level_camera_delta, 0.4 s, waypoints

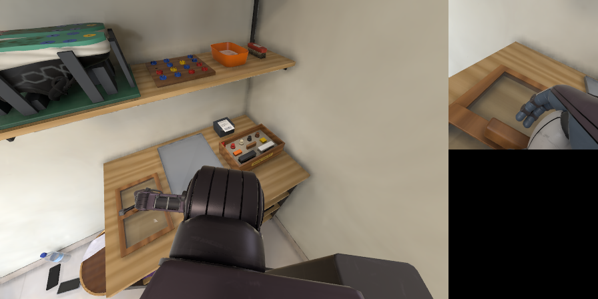R -403 705 272, -30 94 -18, -50 0 87, 35, tips 13 16 104, 20 64 106, 6 63 105, -8 34 55, -18 33 50. Base. Head -83 49. Camera 755, 0 75 66, 100 0 0

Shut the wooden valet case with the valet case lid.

R500518500500501500501t500500499i500500500m500500500r500500500l500500500 B500500500
